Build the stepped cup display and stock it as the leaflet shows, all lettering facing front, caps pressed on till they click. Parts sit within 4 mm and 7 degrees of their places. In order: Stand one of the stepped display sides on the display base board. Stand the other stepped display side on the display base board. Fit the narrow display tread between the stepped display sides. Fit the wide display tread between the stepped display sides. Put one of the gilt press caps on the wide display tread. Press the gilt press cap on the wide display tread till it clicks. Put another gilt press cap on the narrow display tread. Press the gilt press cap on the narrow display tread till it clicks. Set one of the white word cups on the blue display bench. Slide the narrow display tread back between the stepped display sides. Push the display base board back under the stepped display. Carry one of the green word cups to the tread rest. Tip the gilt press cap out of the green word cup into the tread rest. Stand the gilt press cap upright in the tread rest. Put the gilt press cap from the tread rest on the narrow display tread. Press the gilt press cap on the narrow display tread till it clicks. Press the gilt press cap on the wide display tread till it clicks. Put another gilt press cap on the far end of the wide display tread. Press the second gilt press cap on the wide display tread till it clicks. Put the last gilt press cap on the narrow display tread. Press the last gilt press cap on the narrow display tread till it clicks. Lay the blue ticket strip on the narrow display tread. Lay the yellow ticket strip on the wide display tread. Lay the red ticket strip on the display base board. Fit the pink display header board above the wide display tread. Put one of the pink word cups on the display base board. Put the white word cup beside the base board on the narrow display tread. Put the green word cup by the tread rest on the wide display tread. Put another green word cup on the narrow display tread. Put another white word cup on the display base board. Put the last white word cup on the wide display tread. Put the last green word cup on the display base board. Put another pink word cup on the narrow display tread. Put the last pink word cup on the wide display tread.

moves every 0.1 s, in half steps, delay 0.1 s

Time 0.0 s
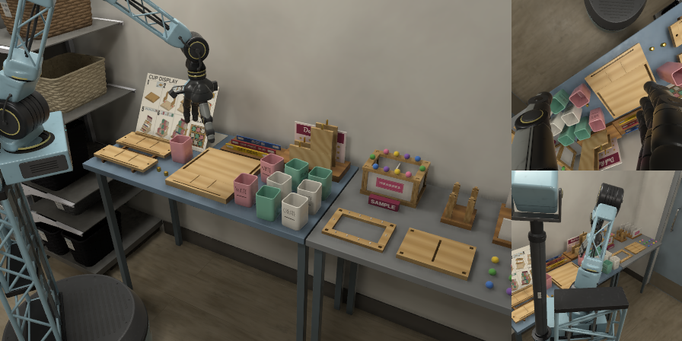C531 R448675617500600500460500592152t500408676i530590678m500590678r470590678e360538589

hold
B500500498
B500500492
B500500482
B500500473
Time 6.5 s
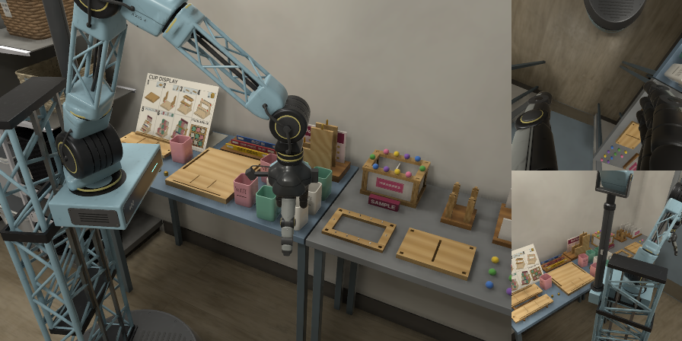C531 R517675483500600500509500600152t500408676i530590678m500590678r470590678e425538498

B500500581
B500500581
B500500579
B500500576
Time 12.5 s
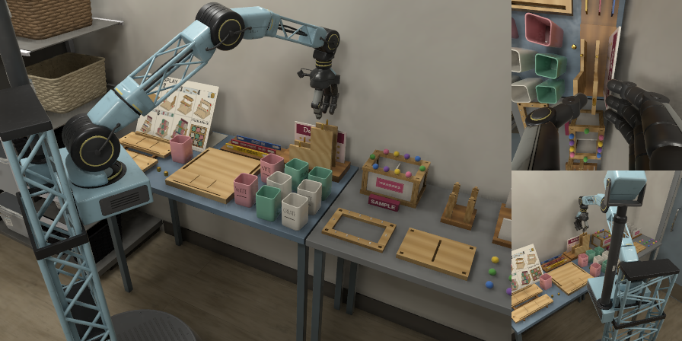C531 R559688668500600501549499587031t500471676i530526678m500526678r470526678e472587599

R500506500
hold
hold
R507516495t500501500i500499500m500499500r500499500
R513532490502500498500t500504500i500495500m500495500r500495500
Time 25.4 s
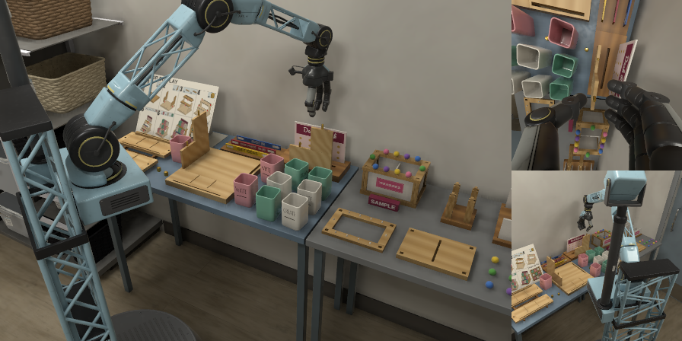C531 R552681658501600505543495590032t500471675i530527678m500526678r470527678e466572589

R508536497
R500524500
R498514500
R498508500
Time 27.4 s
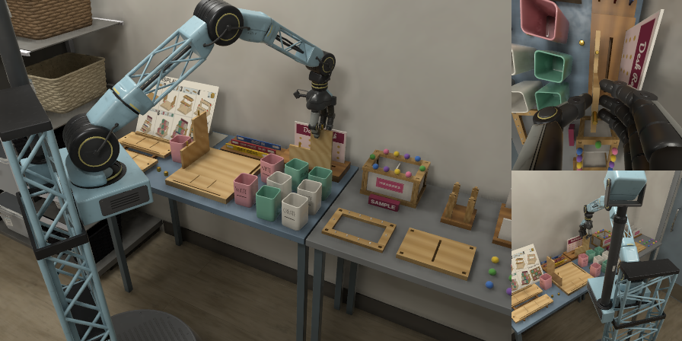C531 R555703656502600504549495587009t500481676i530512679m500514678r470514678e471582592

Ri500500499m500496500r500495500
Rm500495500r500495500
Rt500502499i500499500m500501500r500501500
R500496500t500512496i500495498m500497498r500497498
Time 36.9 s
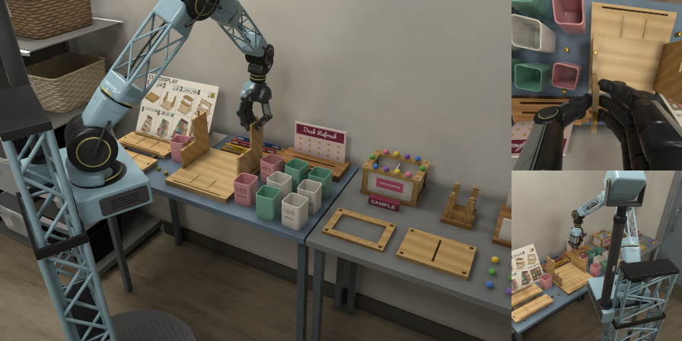C531 R493697661490599498414492550004t500482675i530510677m500510677r470510677e457560581

R500508500
hold
hold
hold
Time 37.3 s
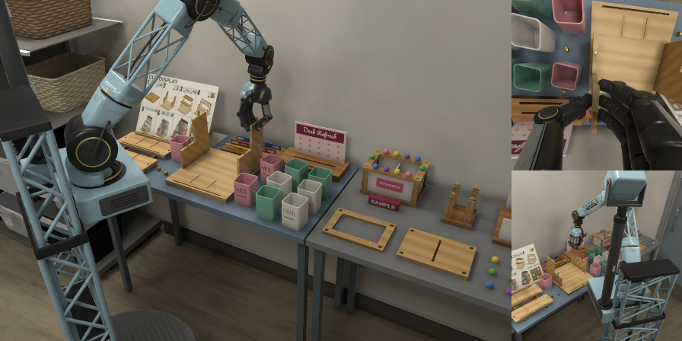C531 R493697661490599498414492550004t500483675i530510677m500510677r470510677e457560581

R498498500
R500490500
R500486500
R500484500
R500492500
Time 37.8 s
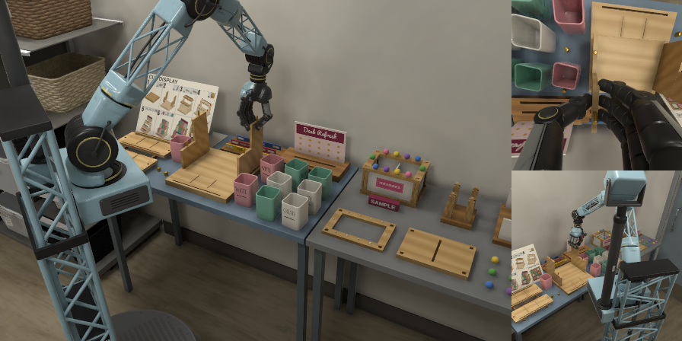C531 R493696661490599498414492550004t500482675i530510677m500510677r470510677e457559580

R500500500
hold
hold
R500500500
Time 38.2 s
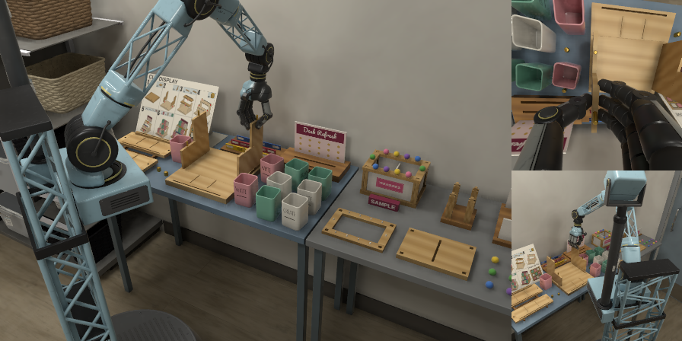C531 R493695661490599498414492550004t500482675i530510677m500510677r470510677e456559580

hold
hold
hold
R500500498
R502504498
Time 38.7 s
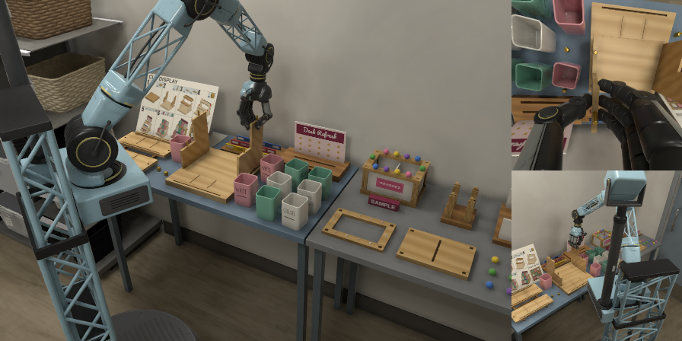C531 R493696661490599498414492550004t500482675i530510677m500510677r470510677e457559580

R502508500
R500508500
R500508500
R500506498
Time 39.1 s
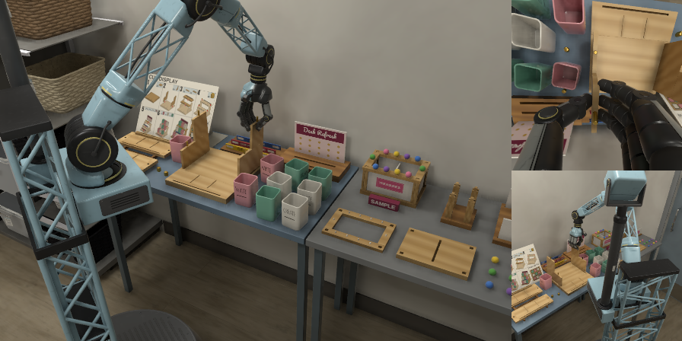C531 R493697661490599498414492550004t500482675i530510677m500510677r470510677e457560581

R500508500
hold
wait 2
R500498500
R500488500i500486494r500486494
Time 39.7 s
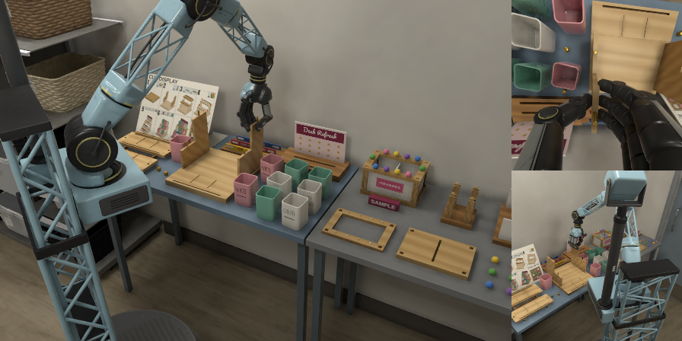C531 R493697661490599498414492550004t500482675i530510677m500510677r470510677e457560581

R500486500
R500486498
hold
R500500500
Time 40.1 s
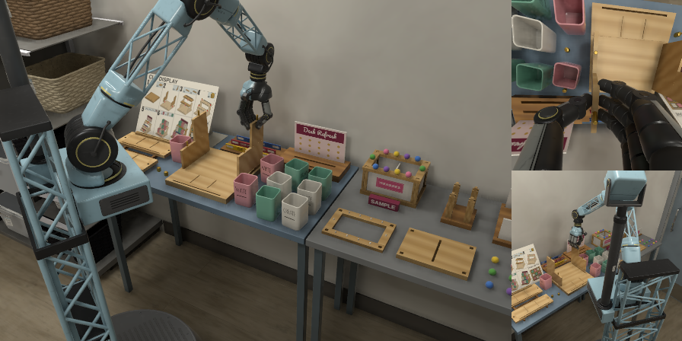C531 R493695661490599498414492550004t500482675i530510677m500510677r470509677e456559580

hold
hold
R500500500
hold
hold
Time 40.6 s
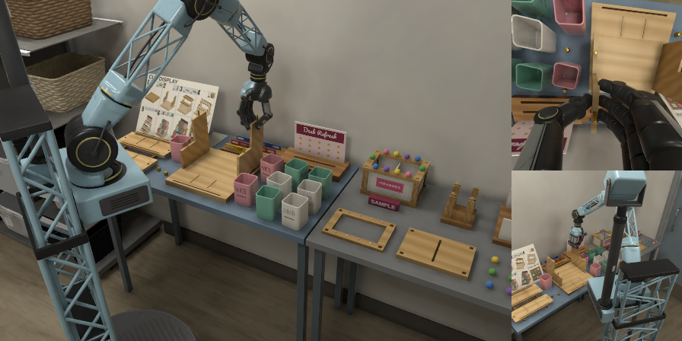C531 R493696661490599498414492550004t500482675i530510677m500510677r470509677e457559580

hold
R496492501500502498500
R492488501499502496500
R492492501
R496502499500500498500
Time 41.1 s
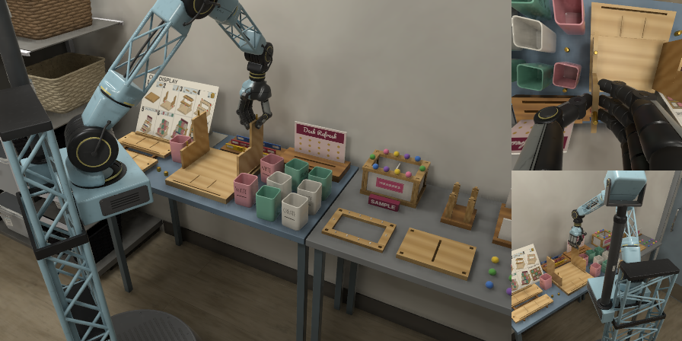C531 R492694661491600498414494551004t500482675i530510677m500510677r470509677e455558581

R502506498
R500504500
hold
hold
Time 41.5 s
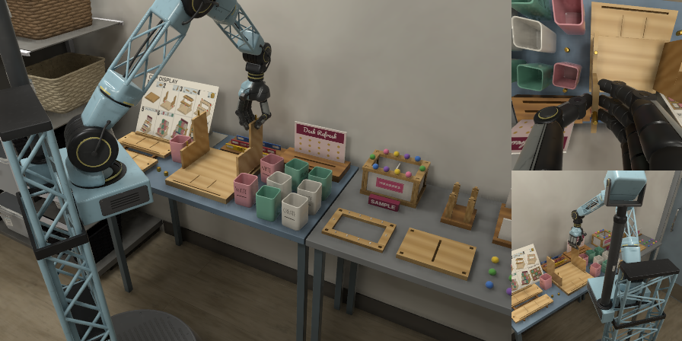C531 R492695661492600498414494551004t500482675i530510677m500510677r470509677e455558581

hold
hold
R500500500
R500504500
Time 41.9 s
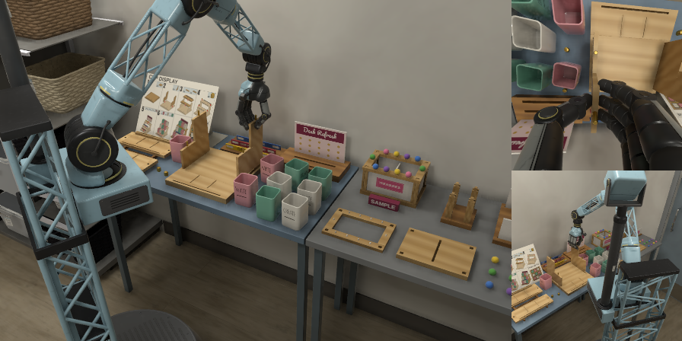C531 R492696661492600498414494551004t500482675i530510677m500510677r470509677e455558581

R500506500
R500508500
R500508500
R500508498
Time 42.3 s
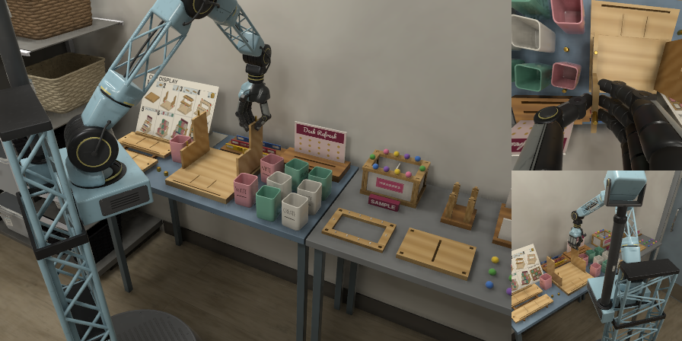C531 R492697661492600498414494551004t500482675i530510677m500510677r470509677e455559581

hold
R500504500
hold
hold
R500494500
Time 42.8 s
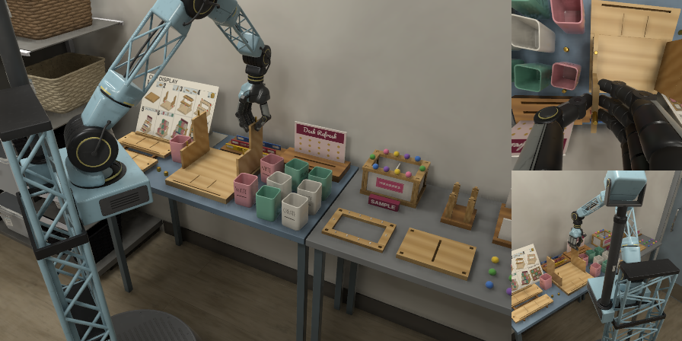C531 R492698661492600498414494551004t500482675i530510677m500510677r470509677e456559581

R500486500
R500484500
R500486500
hold
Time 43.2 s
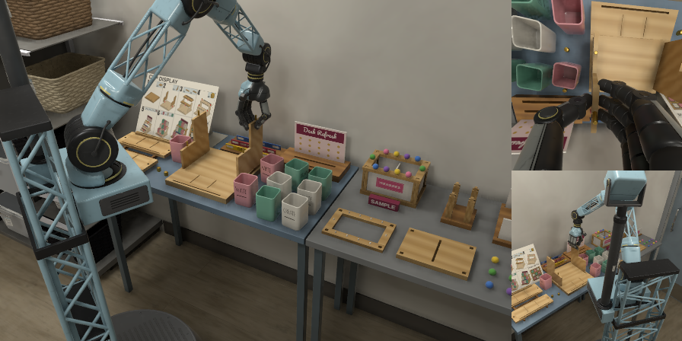C531 R492695661492600498414494551004t500482675i530510677m500510677r470509677e455558581

R500500500
hold
hold
hold
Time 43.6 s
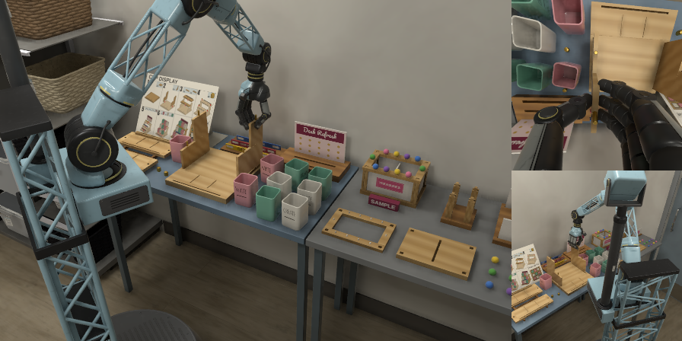C531 R492695661492600498414494551004t500482675i530510677m500510677r470509677e455558581

R495494493498500498500
R492492487
R492496489498500498500
R497502494
R500506500
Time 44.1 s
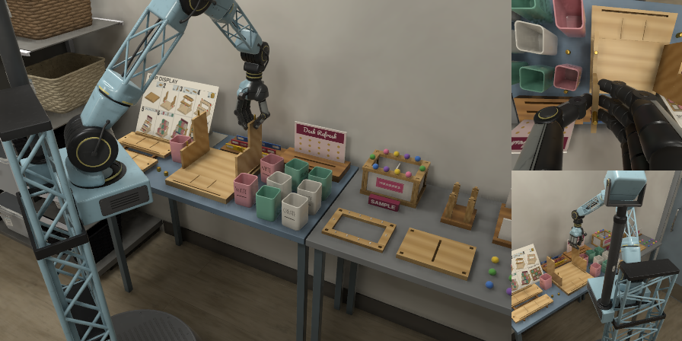C531 R491694659493600497414496551004t500482675i530510677m500510677r470509677e453556580

R500504500
hold
R500500500
Ri500485493
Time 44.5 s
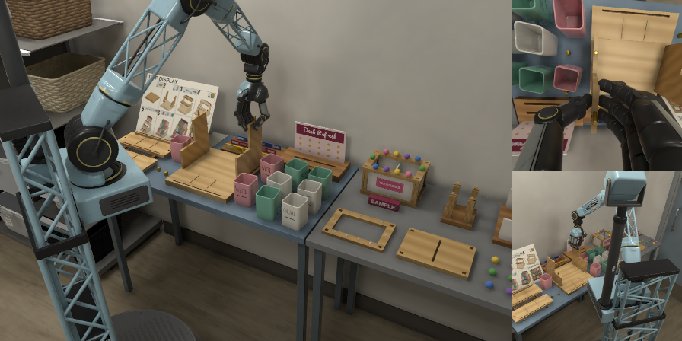C531 R491696659493600496414496551004t500482675i530510677m500510677r470509677e453557581

hold
hold
R498500500
R496502501
R496504501
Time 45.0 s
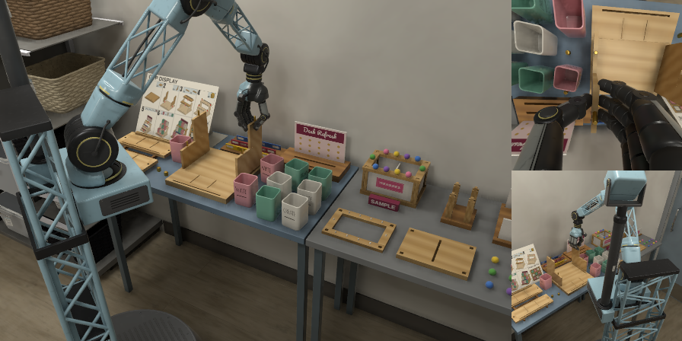C531 R491696659493600496414496551004t500482675i530510677m500510677r470509677e453557581

R498506498
R500508498
R500508500
R500504500
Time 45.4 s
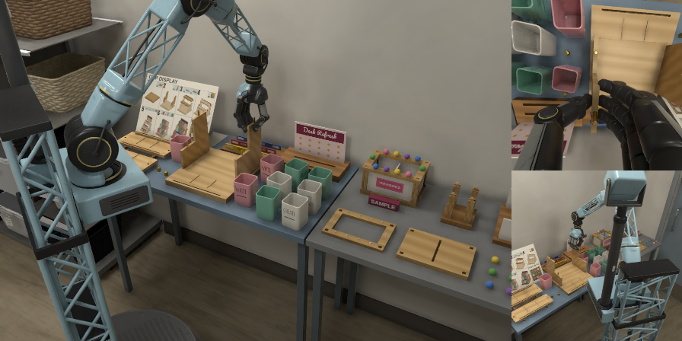C531 R490698659493600496414496551004t500482675i530510677m500510677r470509677e454558582

hold
hold
hold
R503500506
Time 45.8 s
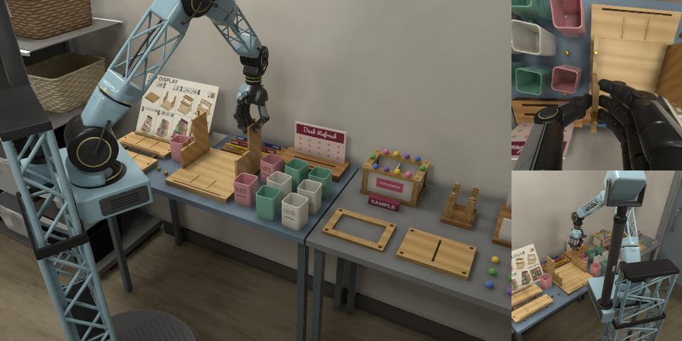C531 R490698659493600496414496551004t500482675i530510677m500510677r470509677e454558582

R505500509
R502506502502500500500
R495512491506500497500
R490514483507500495500
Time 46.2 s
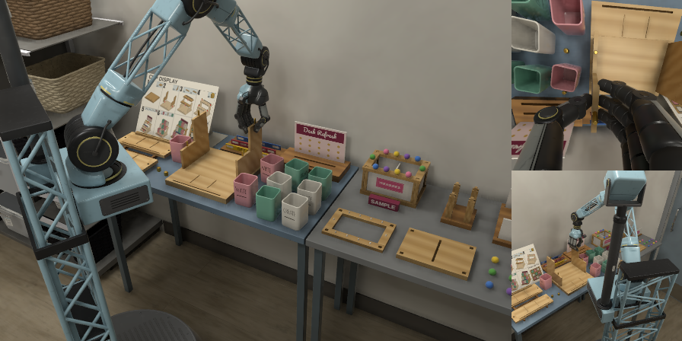C531 R491699660493600497414496551004t500482675i530510677m500510677r470509677e455558582

R490512483507500495500
R492512489506500497500
R497510492t500520492
hold
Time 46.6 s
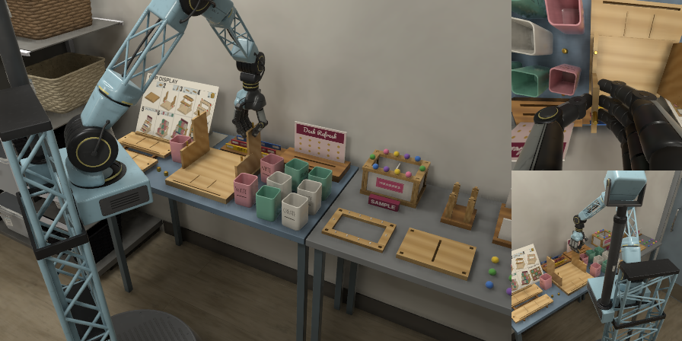C531 R489702657496600502414496550004t500482675i530510677m500510677r470509677e453556580

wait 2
Rt500511496i500492497m500494498r500493497
R498500498t500500499i500499500m500499500r500499500
Rt500499500i500501500m500501500r500501500
hold
Rt500500499i500501500m500501500r500501500
R500500498t500499500i500501500m500501500r500501500
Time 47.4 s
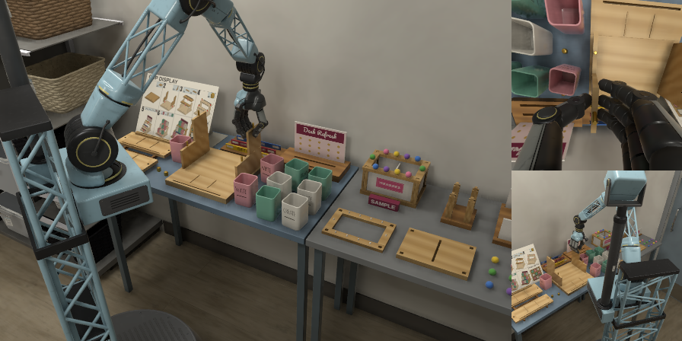C531 R489702657496600502414496550008t500480676i530511678m500511678r470511678e453556579

Rt500496500i500506500m500506500r500506500
Rt500491500i500511500m500511500r500512500
Rt500492500
Rt500496500i500507500
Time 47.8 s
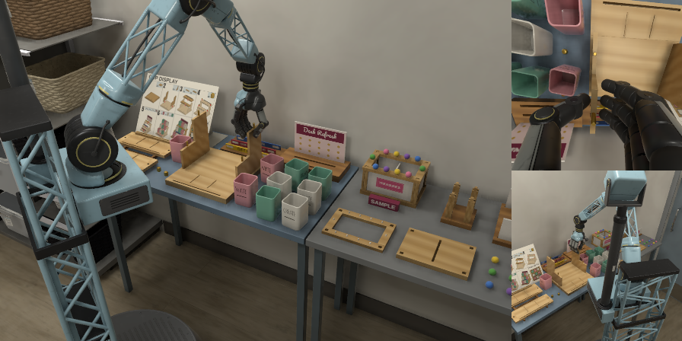C531 R489702657496600502414496550023t500473676i530520678m500520678r470520678e453556579

Rt500500501m500503500
R500484500t500498500i500505500m500505500r500504500
R500458500t500494500i500508500m500508500r500507500
R500440500t500491500i500510500m500511500r500510500
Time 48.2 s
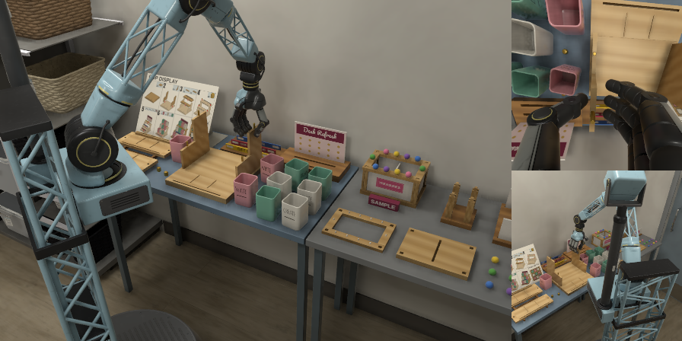C531 R489700657496600502414496550029t500472676i530524678m500524678r470525678e453556579

R500436500500502500500t500489500i500511500m500512500r500512500
R492440503500508500500t500488500i500512500m500512500r500512500
R477436507500516500500t500488500i500512500m500512500r500512500
R447442513500522500500t500487500i500512500m500511500r500512500
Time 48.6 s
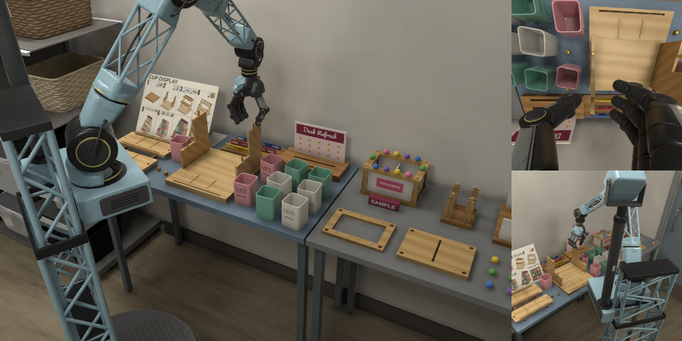C531 R487685658497600503417496555058t500458676i530539678m500540678r470540678e445548574

R416458522500528500500t500487500i500512500m500512500r500512500
R395482527498530500500t500487500i500512500m500512500r500512500
R389498530498532500500t500487500i500512500m500512500r500512500
R389508530498532500500t500488500i500512500m500512500r500512500
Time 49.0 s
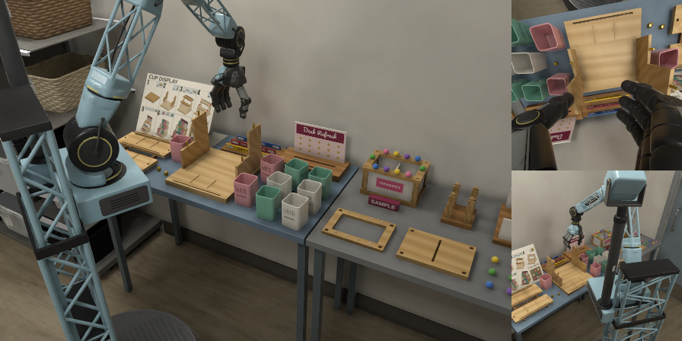C531 R467680663498600503431496572086t500444676i530554678m500554678r470554678e432542577

R391516527498532500500t500488500i500512500m500512500r500511500
R391522529500532500500t500488500i500511500m500511500r500511500
R389526530500530500500t500492500
R391526527500530500500
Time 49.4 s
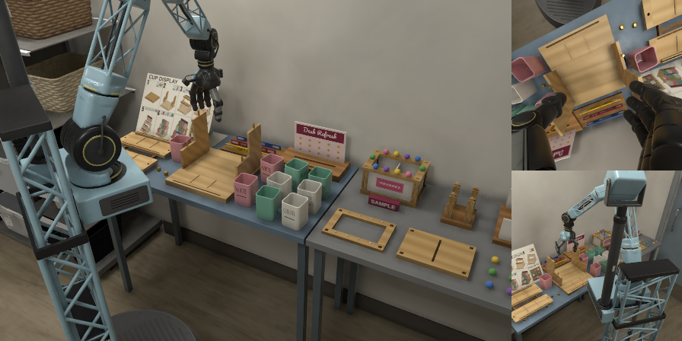C531 R444685669499600502450497586112t500431676i530567678m500567678r470567678e422540584

R391526527500532500500
R391528527500532500500i500501500
R391528529500530502500
R393528529498530502500
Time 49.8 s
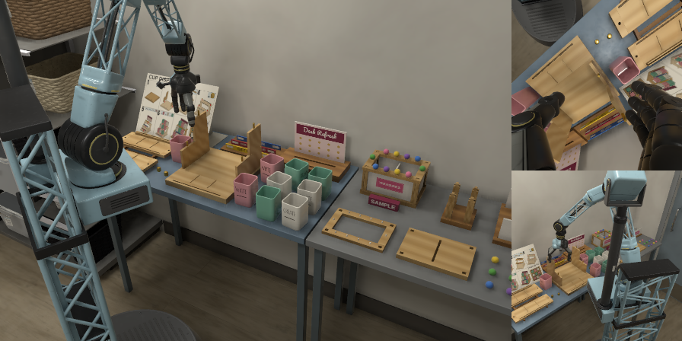C531 R424690674500600502468498595114t500430676i530568678m500568678r470568678e415540590

R391528527498532500500
R391530527500532500500
R391528527500532500500
R392528525500532500500
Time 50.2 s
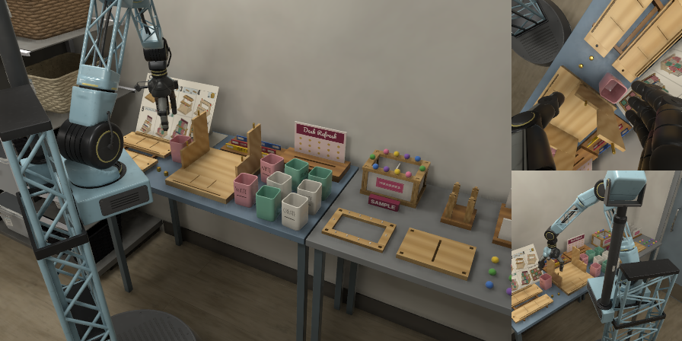C531 R398697680500600501494499600115t500430676i530568678m500568678r470568678e403543602

R391530527500530500500
R393534529500530500500
R395538527500532502500
R396542525500532502500
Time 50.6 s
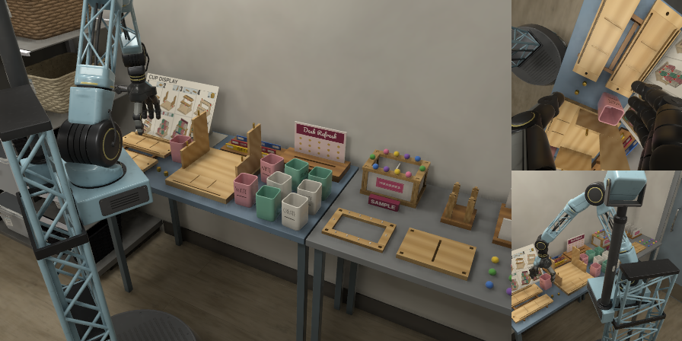C531 R379703686501600500515500599115t500430676i530568678m500568678r470568678e393546610

R399546526500530500500
R403556526500530500500
R410568523502532500500e441546557
R431574516502530500500e449548554
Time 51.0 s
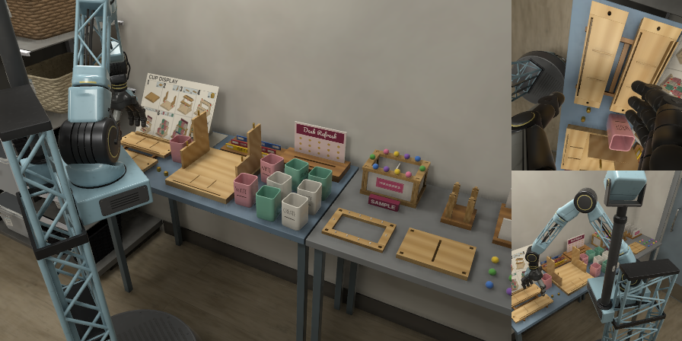C531 R358714691500600499537500593115t500430676i530568678m500568678r470568678e380553621

R455572510502524502500e458546548
R478564505500516502500
R492550501
R500534498502502500500
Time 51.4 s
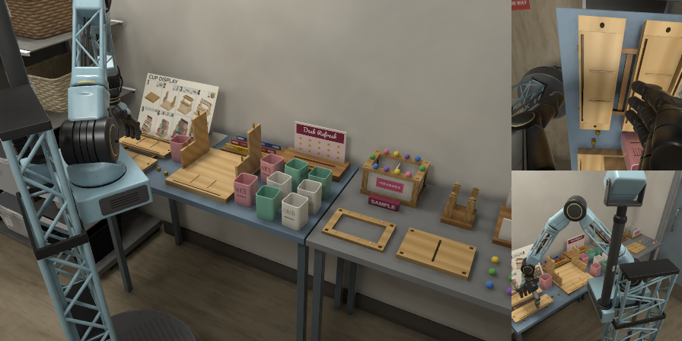C531 R349729693500600499552501586115t500430676i530568678m500568678r470568678e370564633

R502520498
R500510498
hold
hold
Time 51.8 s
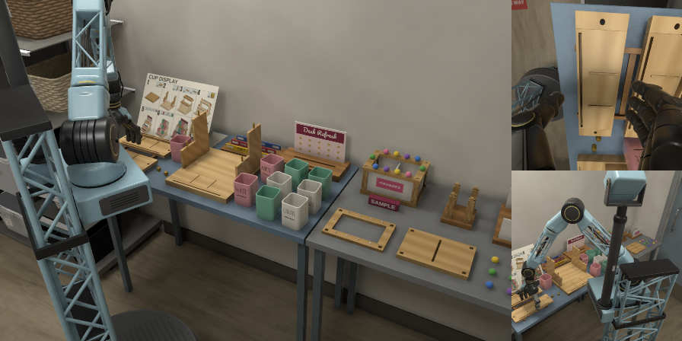C531 R349732693500600500552500586115t500430676i530568678m500568678r470568678e369566635

R502498500
hold
hold
R502520500t500502500i500498500m500498500r500499500
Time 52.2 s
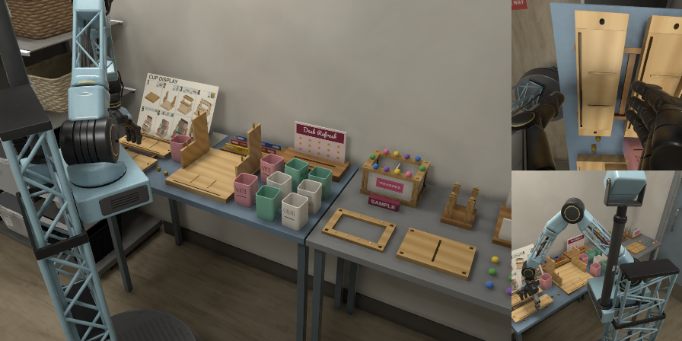C531 R349732693500600500552500586115t500430676i530568678m500568678r470568678e369566635

R504540501t500505500i500495500m500495500r500496500
R506552501m500495500
R504548501500502502500i500495500m500494500r500495500
R502540498i500495500m500494500r500495500
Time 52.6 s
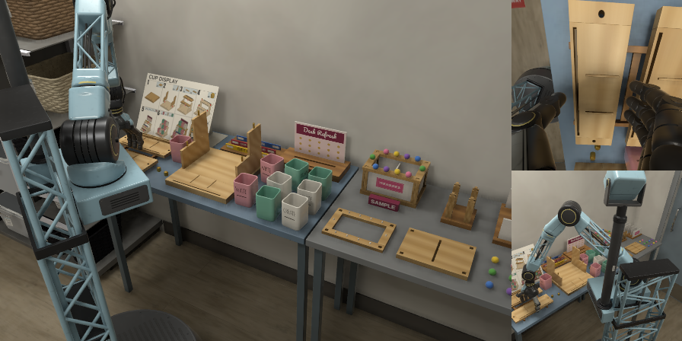C531 R350740693500600500552500586107t500433676i530564678m500564678r470565678e369571638

R502532500t500502500i500495500m500494500r500495500
R500522500t500503500i500495500m500494500r500495500
R500512500t500504500i500495500m500494500r500495500
R500504500t500504500i500495500m500495500r500495500
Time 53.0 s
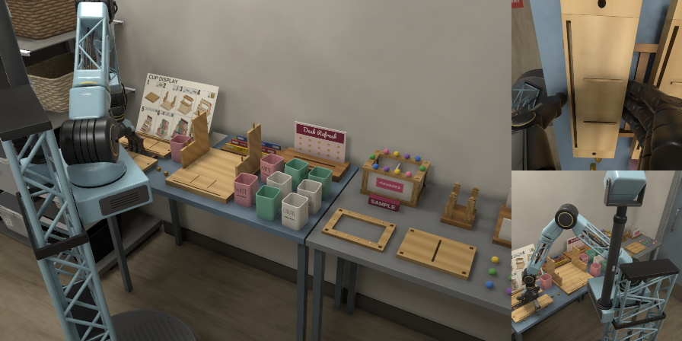C531 R350746693499600500552500585098t500435676i530558678m500557678r470559678e369576642

Rt500504500i500495500m500499500r500495500
Rt500504499i500495500r500495500
Rt500505500i500495500r500495500
Rt500501500i500499500m500499500r500499500
Rt500510500i500495500m500494500r500495500
